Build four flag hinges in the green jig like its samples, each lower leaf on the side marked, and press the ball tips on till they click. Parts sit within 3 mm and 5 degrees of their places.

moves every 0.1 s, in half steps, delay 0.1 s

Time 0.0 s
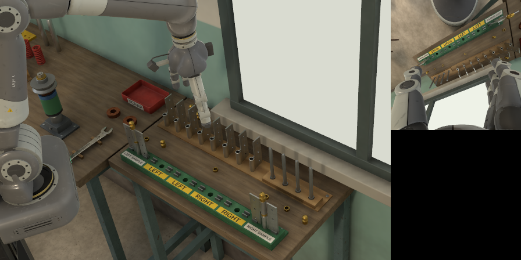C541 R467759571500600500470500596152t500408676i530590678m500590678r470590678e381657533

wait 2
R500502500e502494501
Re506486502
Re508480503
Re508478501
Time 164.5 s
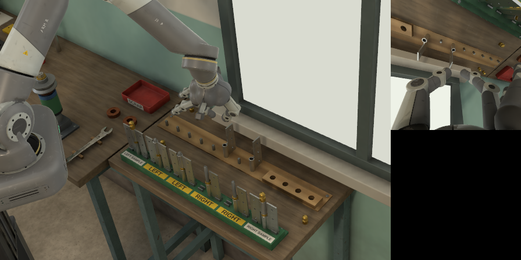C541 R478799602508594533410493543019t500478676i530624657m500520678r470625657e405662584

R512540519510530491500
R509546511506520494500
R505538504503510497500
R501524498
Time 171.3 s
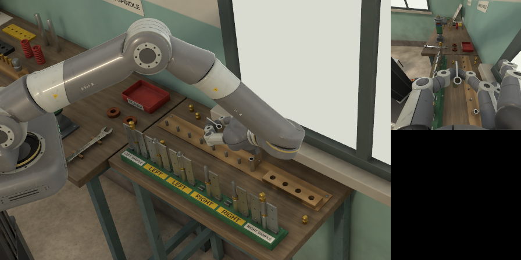C541 R475790577436537567571498570000t500488675i530602673m500511678r470602673e450694538

Rt500504499i500502499r500502499
hold
Ri500501499
R498498499496500494500
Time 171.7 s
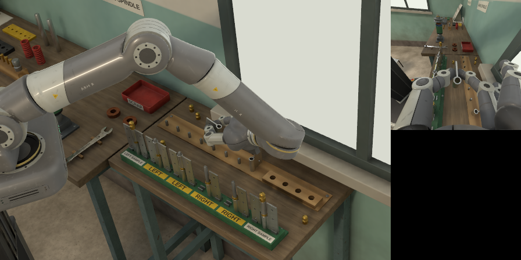C541 R475790577436537567571498570000t500488675i530604672m500511678r470604672e450694538

R498498499489500488500t500503499i500502499m500496499r500502499
R496496499484498484500i500502499
R494496498480498478500i500502499r500502499
R494496498479500476500
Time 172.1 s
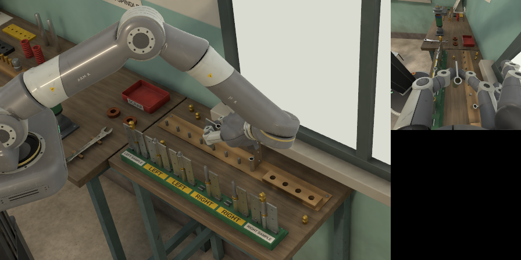C541 R475790577440549563571497570000t500488676i530606670m500511678r470606671e448688543

R494496498477500475500i500501499r500501499
R495498496477500475500
R494498498478500473500
R494496498476498473500
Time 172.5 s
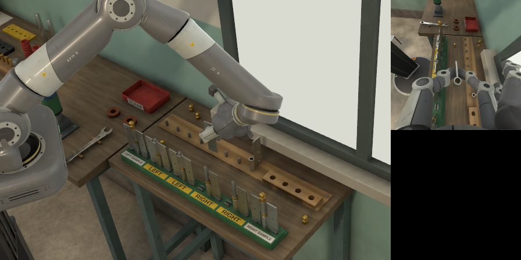C541 R474790576452570553571495571000t500488676i530607670m500511678r470607670e438676555

R494496498475498474500
R494498500477500475500
R494498498477500475500
R494498498477500475500
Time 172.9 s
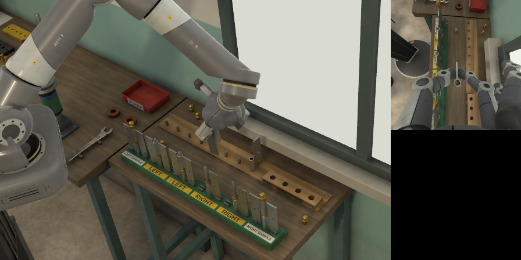C541 R473790575467586539569494572000t500488676i530607670m500511678r470607670e426666566

R492498499477500475500
R492500499475498474500e432480550
R494500500477498475500
R493500502480500478500
